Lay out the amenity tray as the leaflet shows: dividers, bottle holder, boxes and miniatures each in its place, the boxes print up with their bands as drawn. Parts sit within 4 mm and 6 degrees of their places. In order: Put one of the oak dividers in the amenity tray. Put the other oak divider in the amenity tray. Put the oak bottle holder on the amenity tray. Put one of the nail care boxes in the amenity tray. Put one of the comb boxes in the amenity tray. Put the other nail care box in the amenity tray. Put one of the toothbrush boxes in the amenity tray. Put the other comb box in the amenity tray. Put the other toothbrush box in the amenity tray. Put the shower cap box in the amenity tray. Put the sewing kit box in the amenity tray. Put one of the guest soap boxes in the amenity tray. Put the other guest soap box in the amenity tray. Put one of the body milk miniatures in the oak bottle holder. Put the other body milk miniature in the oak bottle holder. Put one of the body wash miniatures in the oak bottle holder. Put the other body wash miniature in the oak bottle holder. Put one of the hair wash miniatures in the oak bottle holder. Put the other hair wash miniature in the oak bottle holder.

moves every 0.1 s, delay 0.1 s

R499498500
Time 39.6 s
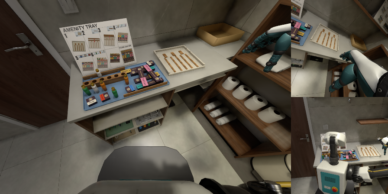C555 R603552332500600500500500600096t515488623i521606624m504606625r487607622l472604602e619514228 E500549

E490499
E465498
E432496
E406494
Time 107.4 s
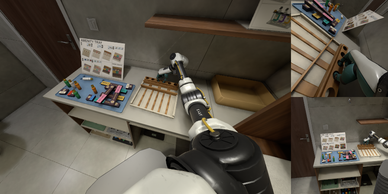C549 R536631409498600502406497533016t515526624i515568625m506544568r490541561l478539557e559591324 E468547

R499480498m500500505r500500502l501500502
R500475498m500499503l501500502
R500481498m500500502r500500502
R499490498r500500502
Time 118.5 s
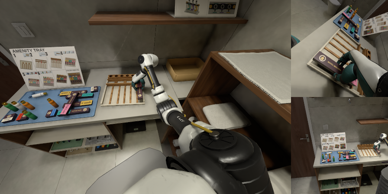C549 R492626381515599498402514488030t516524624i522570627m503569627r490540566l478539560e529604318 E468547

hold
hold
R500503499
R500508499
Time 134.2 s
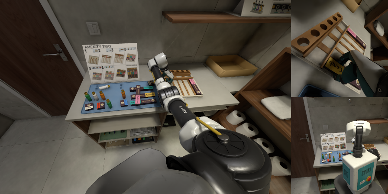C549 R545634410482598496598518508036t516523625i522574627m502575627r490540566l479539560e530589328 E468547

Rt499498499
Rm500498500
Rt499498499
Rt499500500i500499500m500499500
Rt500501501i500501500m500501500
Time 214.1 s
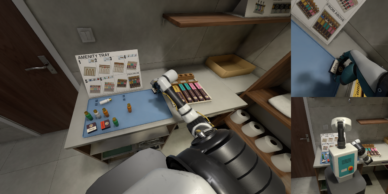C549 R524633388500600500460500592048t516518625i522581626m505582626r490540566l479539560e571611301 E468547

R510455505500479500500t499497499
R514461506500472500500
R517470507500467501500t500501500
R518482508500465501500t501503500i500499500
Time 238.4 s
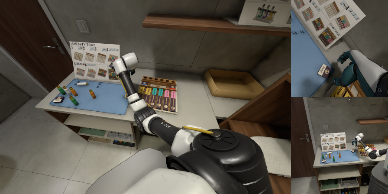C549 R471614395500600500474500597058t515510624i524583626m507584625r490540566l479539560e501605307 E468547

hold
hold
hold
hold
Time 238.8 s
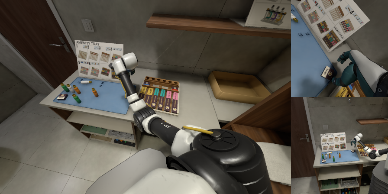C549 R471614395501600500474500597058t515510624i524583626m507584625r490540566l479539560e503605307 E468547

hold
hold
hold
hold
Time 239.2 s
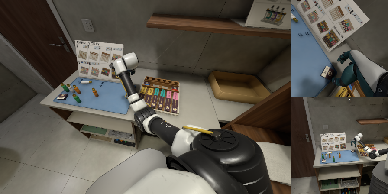C549 R472614395500600500474500597058t515510624i524583626m507584625r490540566l479539560e502605307 E468547

hold
R500499498t500498500i500502500m500502500
R501501498
R501510499
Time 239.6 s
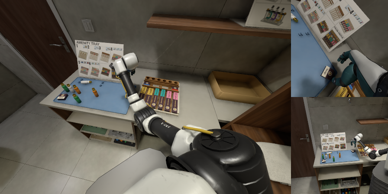C549 R472615395500600500474500597061t515509624i524585626m507585625r490540566l479539560e503606307 E468547

R500521499
R500532498500501500500
R500537498
R500530499
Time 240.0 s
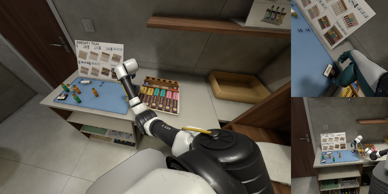C549 R472626395500600500475500597062t515508624i524585626m507585625r490540566l479539560e505610304 E468547

R500519499
R500508499
R499503498
hold
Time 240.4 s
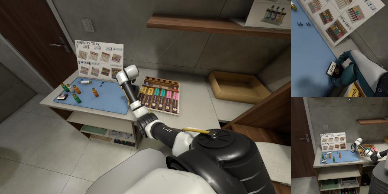C549 R472632395500600500475500597062t515508624i524585626m507585625r490540566l479539560e506612302 E468547

hold
R500499499
hold
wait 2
R500503499
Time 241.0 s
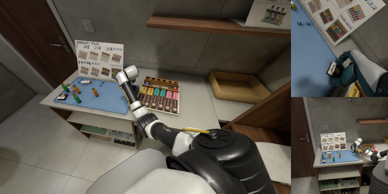C549 R472632395500600500475500597062t515508624i524585626m507585625r490540566l479539560e506612302 E468547

R500508499
R500510498
R500507498
R499504499
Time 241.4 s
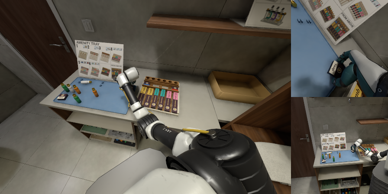C549 R472636395500600500475500597062t515508624i524585626m507585625r490540566l479539560e507613301 E468547

R499502499
hold
hold
hold
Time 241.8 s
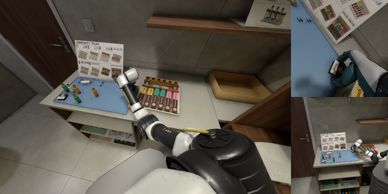C549 R472637395500600500475500597062t515508624i524585626m507585625r490540566l479539560e507613301 E468547

Rt501507500i498495500m498496500
Rt502510500i499497500m498498501
Ri499497500m498498501
Ri500497501m498497501
hold
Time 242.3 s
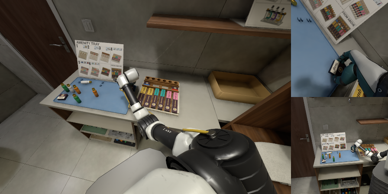C549 R472637395500600500475500597050t516517624i522581626m504582626r490540566l479539560e507613301 E468547

Rm499496500
Rt500502500i499495500m500496500
Rt500503500m500496500
Rt500505500m501496500
hold
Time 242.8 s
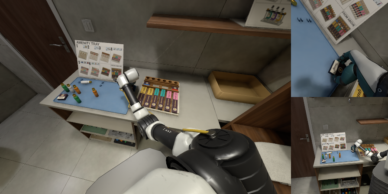C549 R472637395500600500475500597047t516517625i522579627m504578627r490540566l479539560e507613301 E468547

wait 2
R501490499500499500500
R503481499500498500500
R511468500501495499500
R521462499500491499500
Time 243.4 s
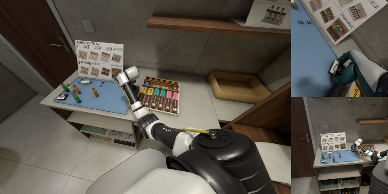C549 R474631395501600500472500596047t516517625i522579627m504578627r490540566l479539560e508612303 E468547

R534468499501485498500
R545481500501481497500
R552493500501478496500
R554496500502477496500
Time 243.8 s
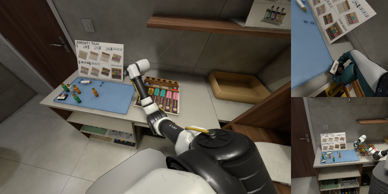C549 R491623395504600502450500587047t516517625i522579627m504578627r490540566l479539560e524613309 E468547

R554498499502476497500
R554498499502476497500
R554498499503476498500
R553498499503477498500
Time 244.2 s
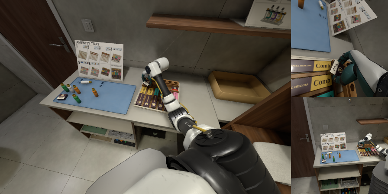C549 R512623396507599508424500565047t516517625i522579627m504578627r490540566l479539560e554609311 E468547

R554498499503477498500
R553498500503477498500
R551498500503478499500
R545498499503481499500
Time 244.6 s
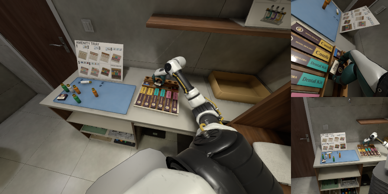C549 R533623396507599515408501538047t516517625i522579627m504578627r490540566l479539560e579595310 E468547

R532498499502486500500
R519498499501492500500
R509498499500496500500
R504498498500498500500
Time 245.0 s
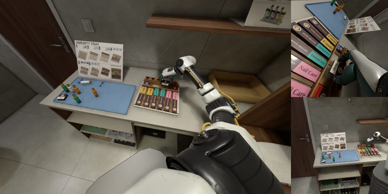C549 R543623397505598518403500525047t516517625i522579627m504578627r490540566l479539560e587588309 E468547

hold
hold
hold
R499503499501499500500
R499508498501497500500
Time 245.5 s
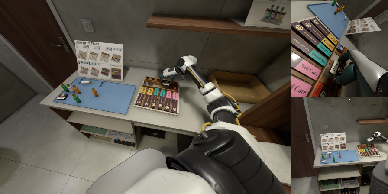C549 R543623396505598518403500524047t516517625i522579627m504578627r490540566l479539560e587587309 E468547

R499510498
R499508498
R499508497
R499508497499500501500
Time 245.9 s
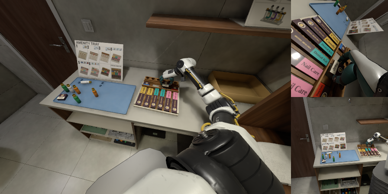C549 R543627396504598519402500522047t516517625i522579627m504578627r490540566l479539560e587589308 E468547

R500509500494500502500
R501510503488500503500
R500510505487500503500
R499509503489500502500
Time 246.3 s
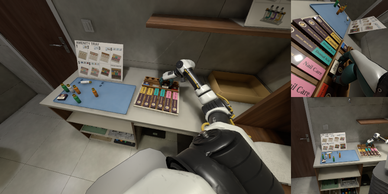C549 R543632397501600508402499522047t516517625i522579627m504578627r490540566l479539560e578593313 E468547

R499506500494500501500
R500504498
R501502498
R500501498
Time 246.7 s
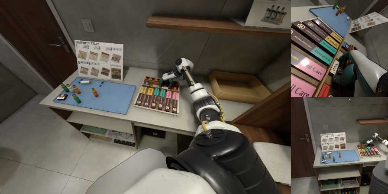C549 R543635397499600500402499522047t516517625i522579627m504578627r490540566l479539560e574593315 E468547

hold
hold
hold
Rt499501500i500498500m500498500
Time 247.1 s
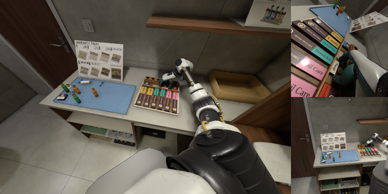C549 R543635397499600501402499522047t517517625i522578627m504578627r490540566l479539560e574594315 E468547

Rt500501500i500499500m500499500
Rt500499500i500501500m500501500
Rt500497500i500504500m500504500
Rt500495500i500506500m500506500
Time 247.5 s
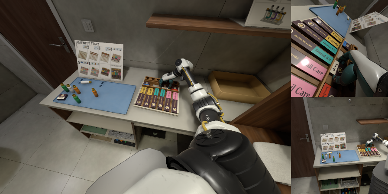C549 R543635397499600501402499522050t516515625i522580627m504580627r490540566l479539560e574594315 E468547

Rt499494499i501506499m501506499
Rt499496499i501503499m502503498
Ri502500499m502500498
R500497498t499500500m501499499
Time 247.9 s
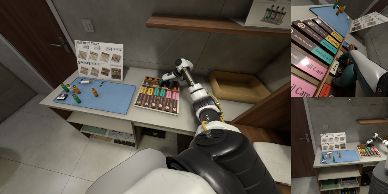C549 R543635397499600501402499522060t516510624i523585626m506584625r490540566l479539560e574594315 E468547

R500492498i501499500
R500484499
R499470499
R497459499500501500500
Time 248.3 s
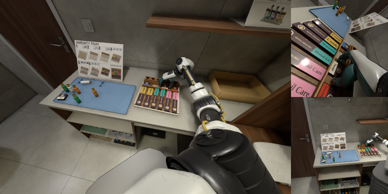C549 R543630397499600501402499522059t515510624i524584626m506584625r490540566l479539560e575592316 E468547

R490455502500503500500
R480461506499505500500
R465472512500508500500
R453485517500512500500
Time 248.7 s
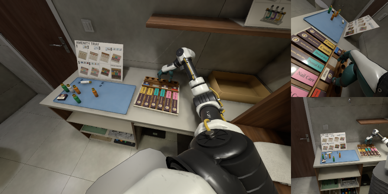C549 R536615400499600500404499528059t515510624i524584626m506584625r490540566l479539560e569590320 E468547

R445494521500514500500
R443497522500515499500
R444497521500514499500
R450498518501513499500
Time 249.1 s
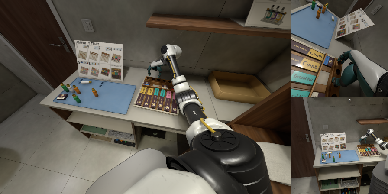C549 R514614409500600499412500547059t515510624i524584626m506584625r490540566l479539560e547592326 E468547

R463498513501510500500
R477499508501507500500
R489498504
hold
